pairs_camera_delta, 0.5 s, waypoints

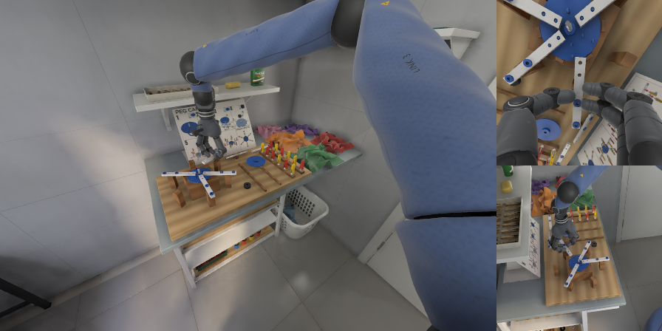R -157 -42 743, 0 82 58, -80 -34 49, 9, tips 0 -17 159, 15 14 160, -15 14 160. Base. Head -10 35. Camera 515, 0 -82 -58

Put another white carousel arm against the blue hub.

position x=-9 y=+25 z=-15 rotation rx=-0.3 ry=-6.5 rz=-4.7 grip=-9 thumb thumb_x=+0 thumb_y=+4 thumb_z=-3 index index_x=+0 index_y=-3 index_z=-1 middle middle_x=+0 middle_y=-3 middle_z=-2 | base forward=+0 left=+0 turn_left=+0.0 | head pan=+0.1 tilt=+0.1
